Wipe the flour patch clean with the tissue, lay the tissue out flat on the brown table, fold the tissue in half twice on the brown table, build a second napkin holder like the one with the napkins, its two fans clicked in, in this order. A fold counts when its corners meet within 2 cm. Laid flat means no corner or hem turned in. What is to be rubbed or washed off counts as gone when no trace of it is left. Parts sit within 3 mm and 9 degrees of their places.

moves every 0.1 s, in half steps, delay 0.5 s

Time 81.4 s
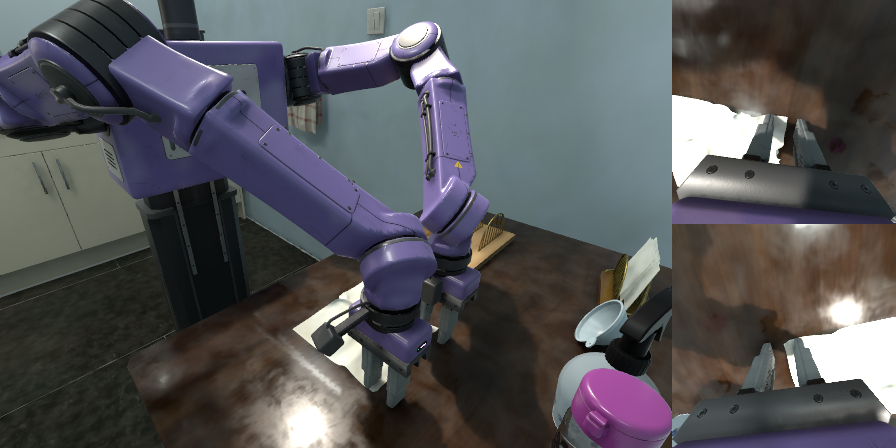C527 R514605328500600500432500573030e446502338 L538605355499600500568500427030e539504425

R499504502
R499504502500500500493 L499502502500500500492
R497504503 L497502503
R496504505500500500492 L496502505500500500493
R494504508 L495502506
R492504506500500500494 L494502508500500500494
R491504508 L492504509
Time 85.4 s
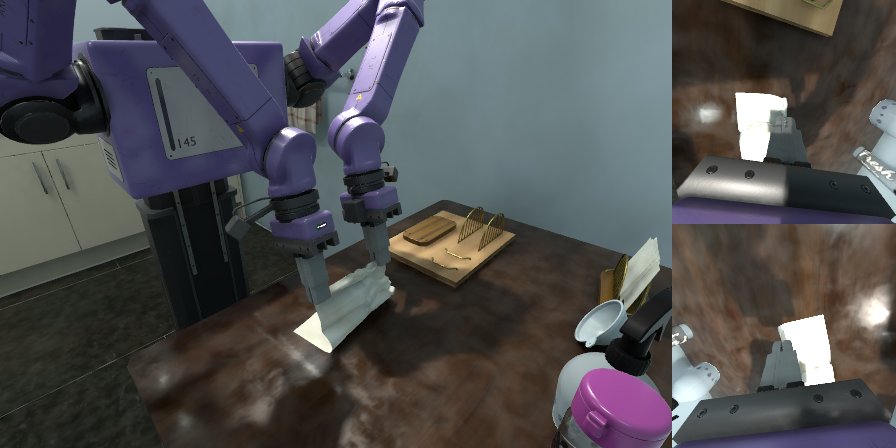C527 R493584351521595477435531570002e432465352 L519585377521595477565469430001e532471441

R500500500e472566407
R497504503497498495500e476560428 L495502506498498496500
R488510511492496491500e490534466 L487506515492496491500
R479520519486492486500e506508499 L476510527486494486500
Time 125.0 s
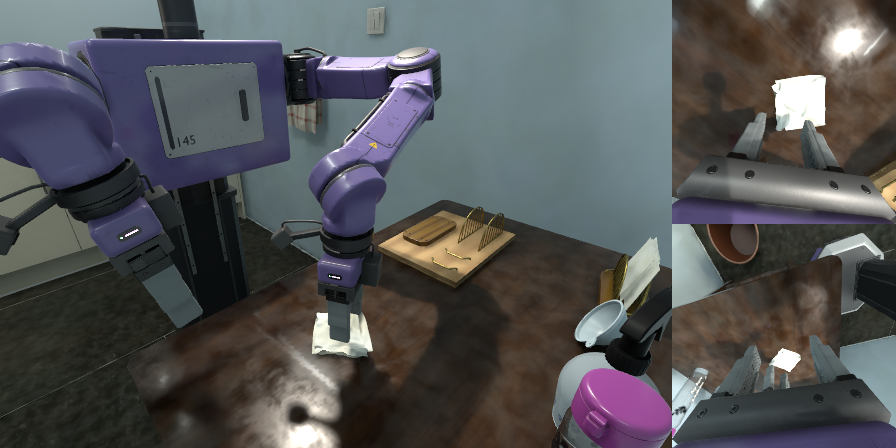C527 R454564327520597515440500580070e362491318 L502592347500600500533500594050e536512420

L496508517500566500500e511524515
L496508520500574500500e513524516
L498508522498576499495e512518517
L497508523500576500500e512520517
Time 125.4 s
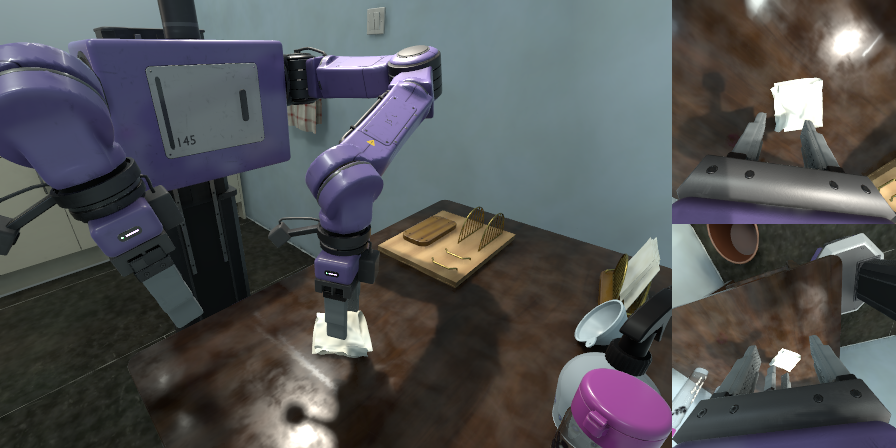C527 R454564327520597515440500580070e361491318 L501592347499600500535500594050e536512420

L495508522500576500500e510518516
L495508522501578498500e509522515
L496508520501578498495
L498508519500576500500
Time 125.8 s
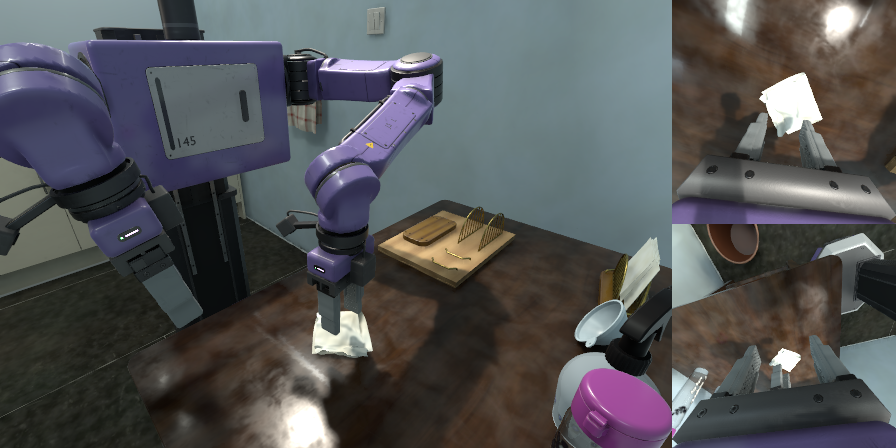C527 R454564327520597515440500580070e361491318 L501593350499600500566500575046e538515422

L498510519500568500500e507518514
L499522517500550500500
L497532516500530500500
L497538516
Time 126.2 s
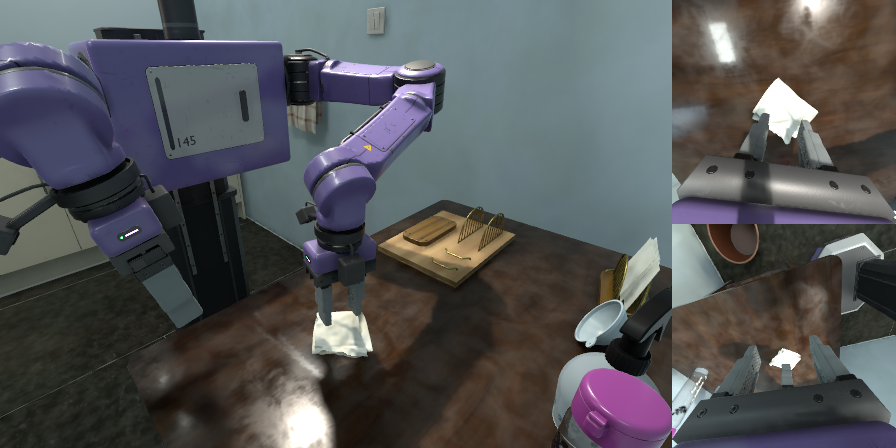C527 R454564327520597515440500580070e361491318 L500594354500600500593500538041e540518425

L499536517
L502534517
L501528514e502520510
L501520508
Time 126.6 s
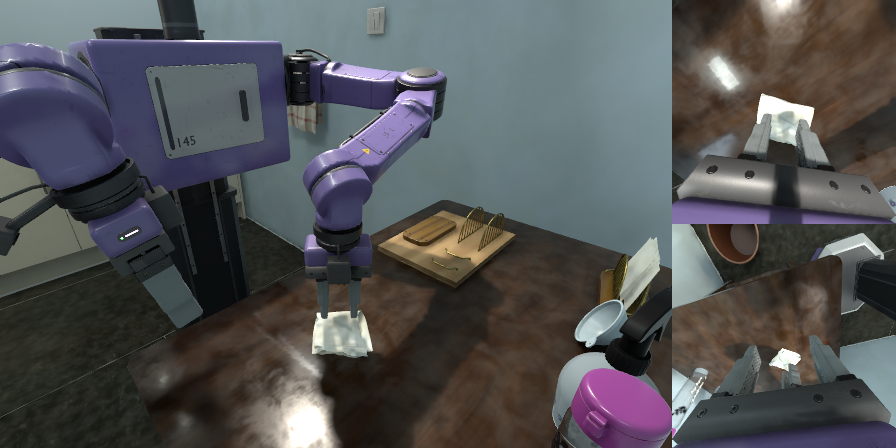C527 R454564327520597515440500580070e361491318 L500596357500600500600500497036e541522427

L499508504
L499486502
L500466503500502500513
L501448506500506500500
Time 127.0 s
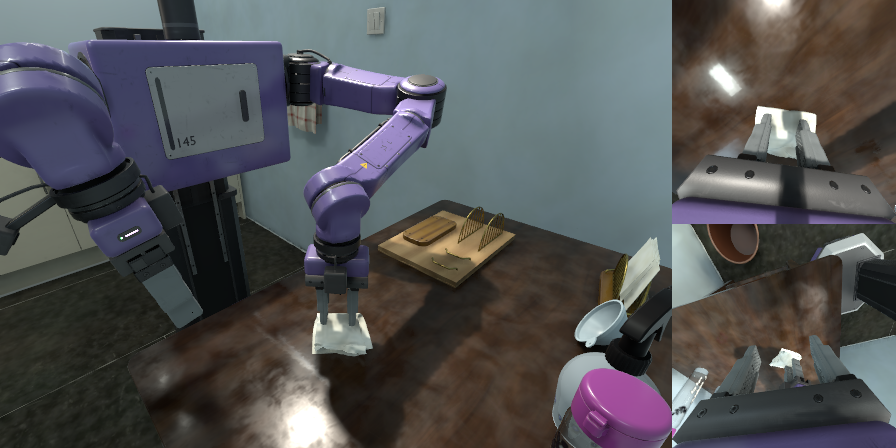C527 R454564327520597515440500580070e361491318 L499603360500600500600500491036e541525429

L500440510500512500511e511470515
L500442513500516500500
L500452513500516500500
L501470508
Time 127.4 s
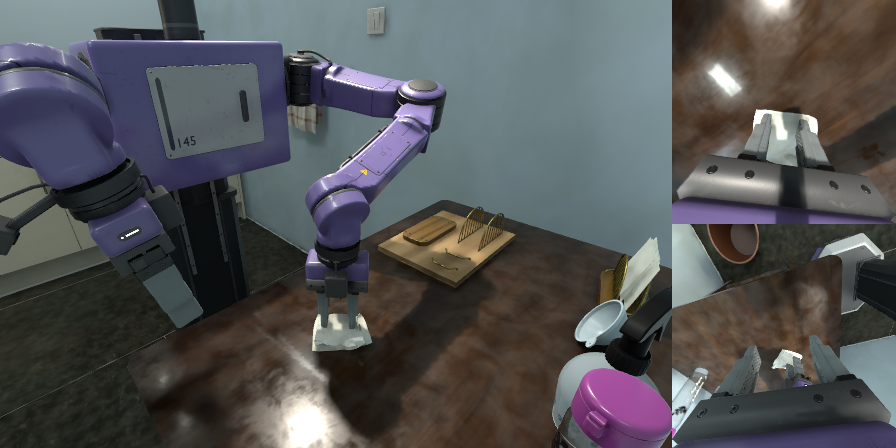C527 R454564327520597515440500580070e361491318 L499605361500600500600500492036e542526429

hold
hold
L500498500
hold
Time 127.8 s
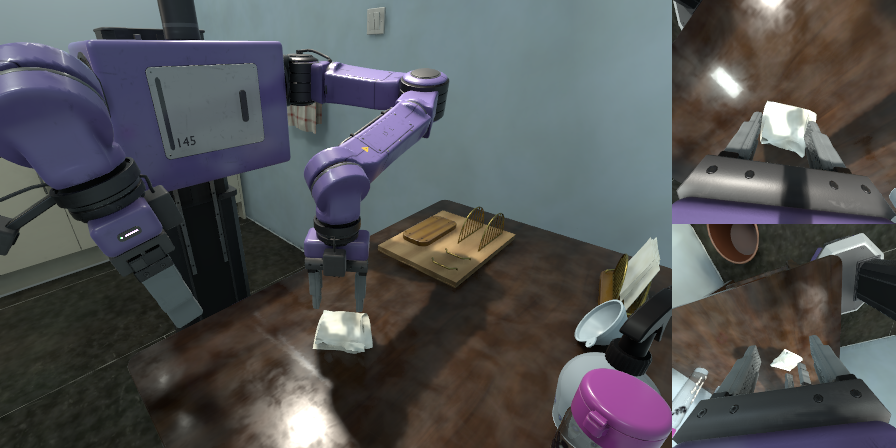C527 R454564327520597515440500580070e361491318 L499595362500600500599500486060e543521431

L503498503500502500500
L521492515500510500500
L544482528500520500500e518500544
L570472547500532500500e527498571
Re498506499 L590466561500542500500e530494592
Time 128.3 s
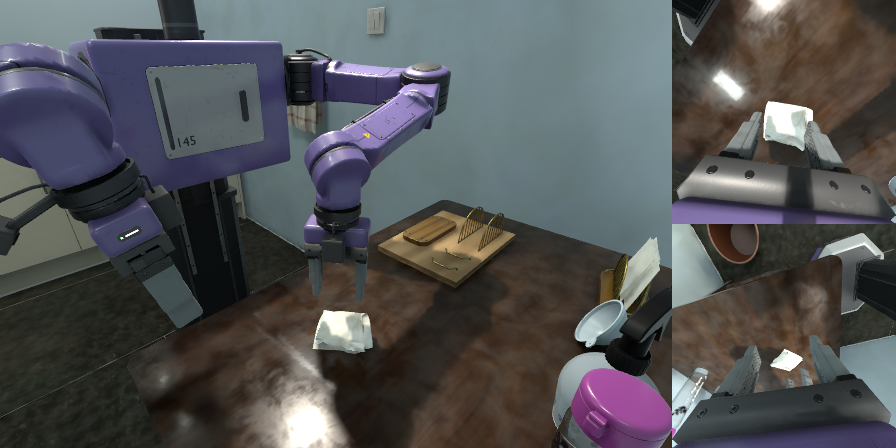C527 R454564327520597515440500580070e361491318 L499591363500600500598500481060e544519432

L602464568500546500500e527490602
L606468569501548498503e520494605
L605478571503544500500e513500601
L608490570503538500504e507502602
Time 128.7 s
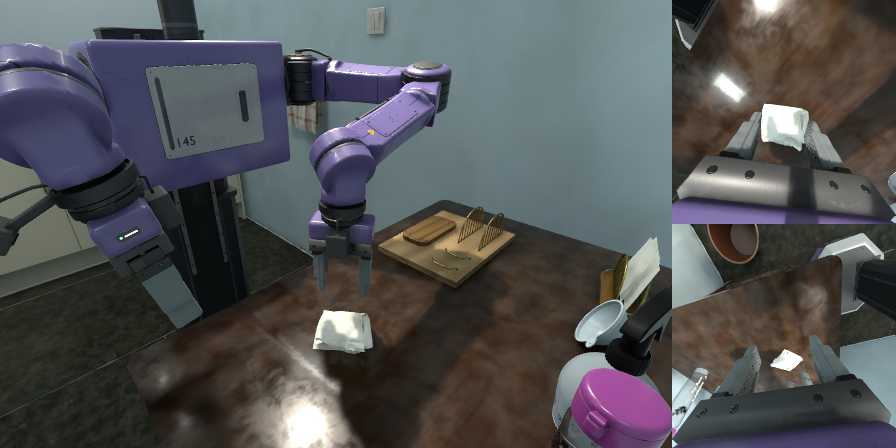C527 R454564327520597515440500580070e361491318 L503590365500600500597500476060e546518436

L608510573501530498500e500510598
L608522570500524500504e494514589
L605534571500522500500e491514578
L602538565501520498503e488514571
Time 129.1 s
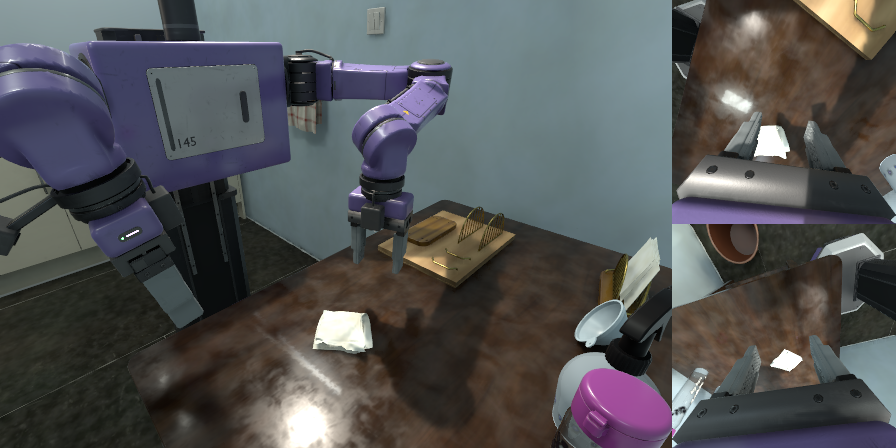C527 R454564327520597515440500580070e361492318 L519584376500600499588500452063e551518453

L585534557501518498500
L567526545501514498500
L541516529
hold
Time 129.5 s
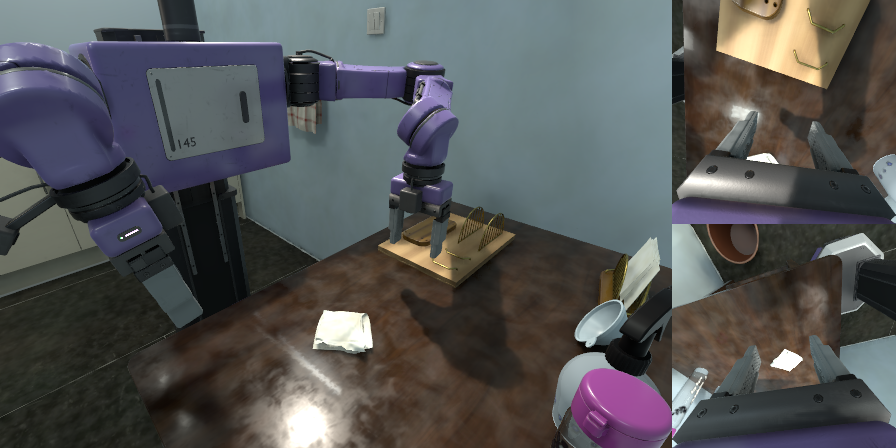C527 R454564327520597515440500580070e361492318 L538584388500600500576500435071e551519471

hold
hold
hold
L498518499
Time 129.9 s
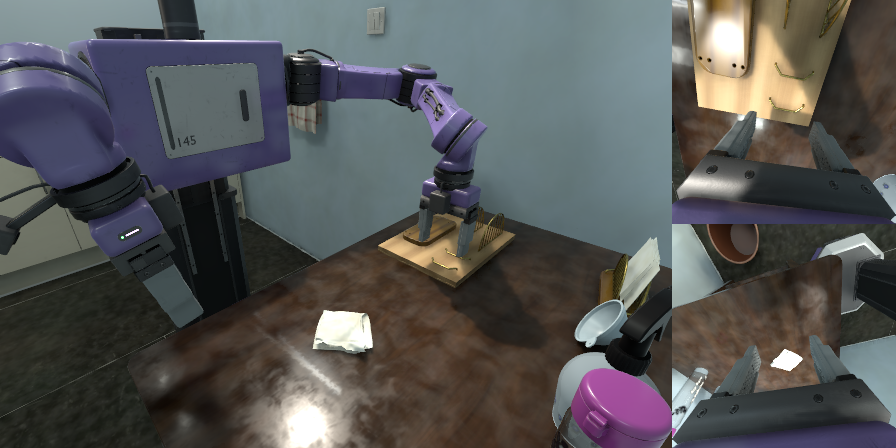C527 R454564327520597515440500580070e361491318 L553590399500600500568500427074e550521481

L497534500
L497546500499498502500
L499544502
L499538502
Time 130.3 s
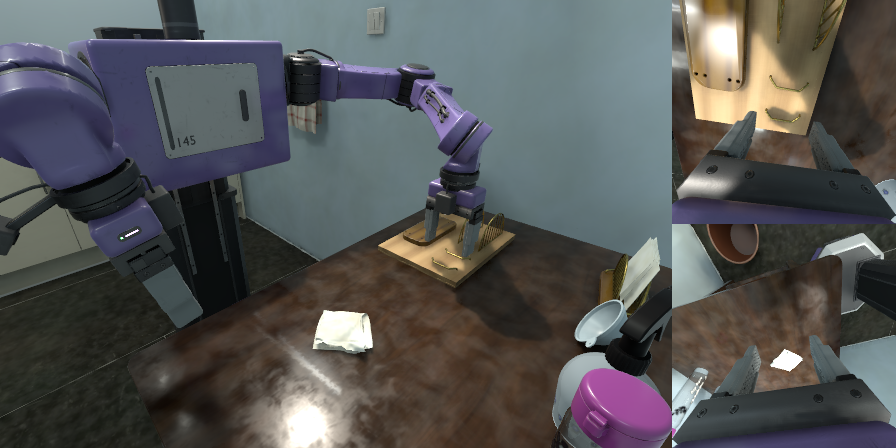C527 R454564327520597515440500580070e361491318 L556591400500600500567500426074e549521482

L499532502
L500520500
hold
hold
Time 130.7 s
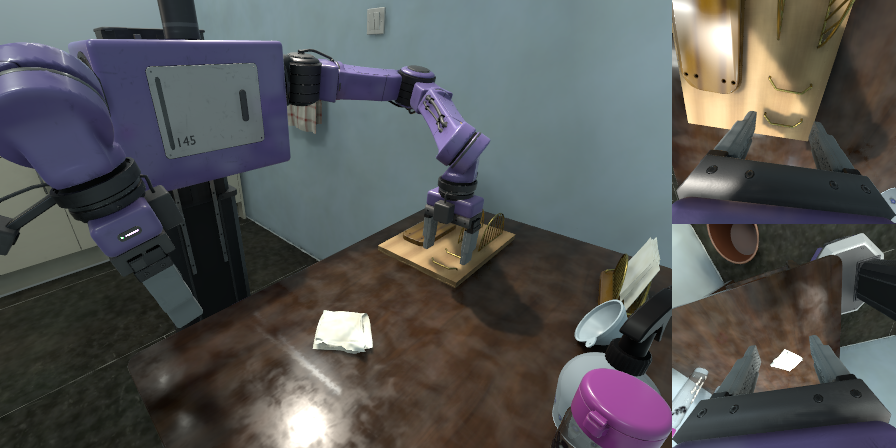C527 R454564327520597515440500580070e361491318 L556597400500600500568500427074e549522481

L500500500500500500496
hold
L500500500500500500496
hold
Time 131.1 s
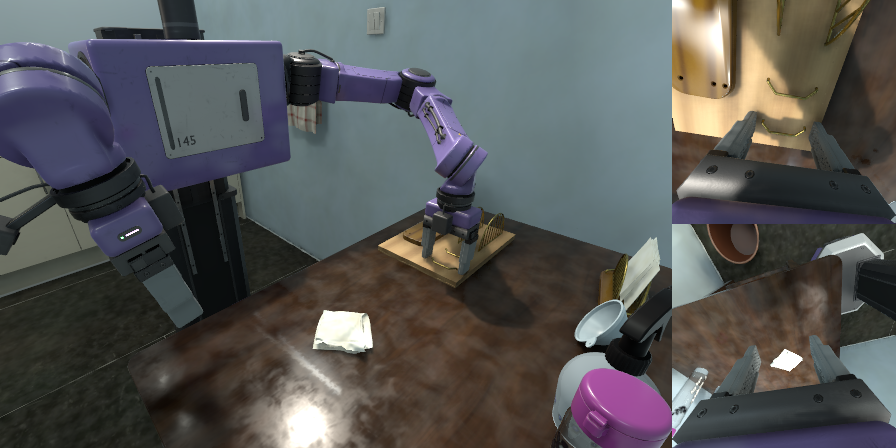C527 R454564327520597515440500580070e361491318 L556602400500600500568500427074e549524481

L500500500500500500496
hold
L500500500500500500496
hold
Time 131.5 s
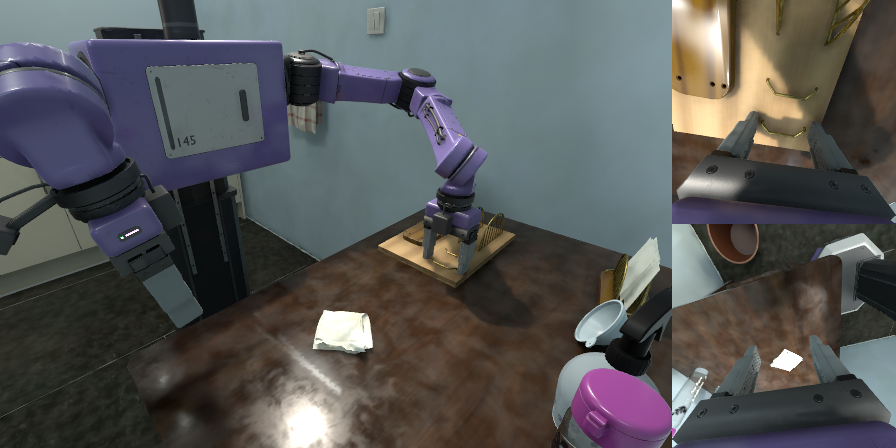C527 R454564327520597515440500580070e361491318 L556602400500600500568500427066e549524481

hold
hold
L499486502500500500496
L499472502
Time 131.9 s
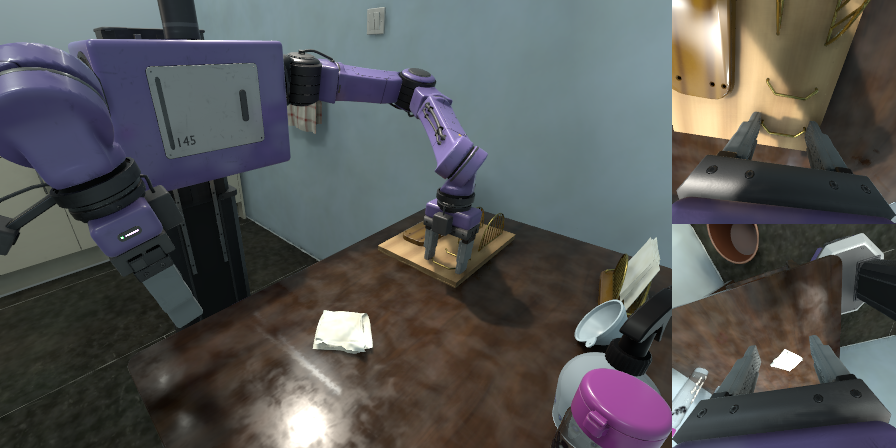C527 R454564327520597515440500580070e361491318 L556602400500600500568500427061e549524481

L499452502
L496442507501500498500e497488516
L485446537501500498496
L479462550
L484482541500500500496
hold
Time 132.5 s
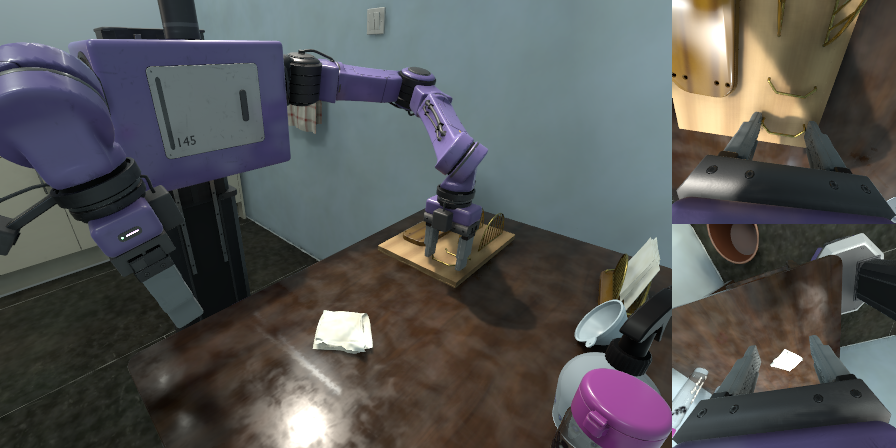C527 R454564327520597515440500580070e361491318 L556599400500600500568500427057e549523481

L500500503502500501496
L501500498
L501500498500500500496
hold
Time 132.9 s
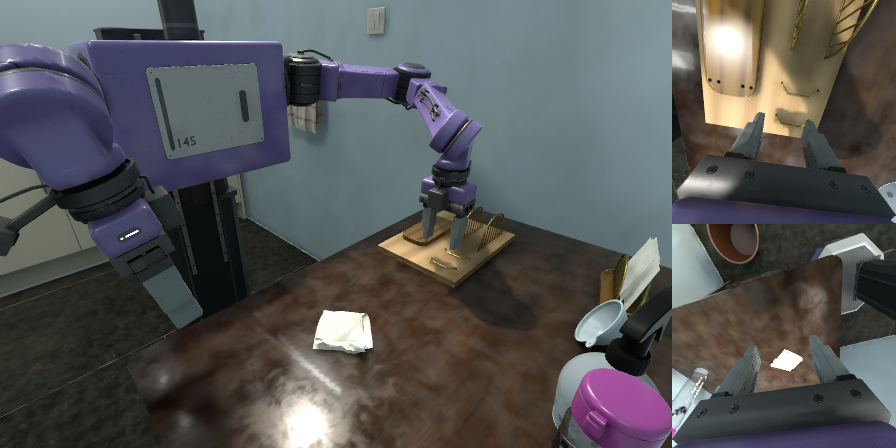C527 R454564327520597515440500580070e361491318 L553591406501600500568499427049e548520487

L499500502500500500496
L500500500
L500500500500500500496
hold
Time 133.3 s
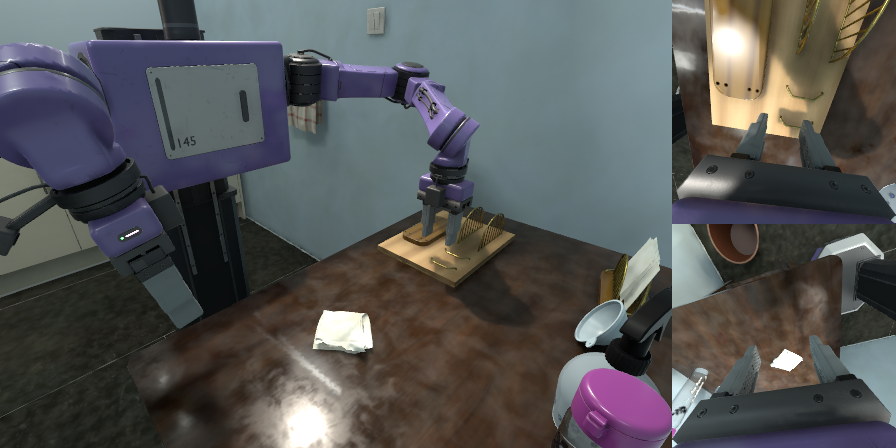C527 R454564327520597515440500580070e361491318 L553590407500600500568500427041e547520489

L500500500500500500496
hold
L500500500500500500496
hold
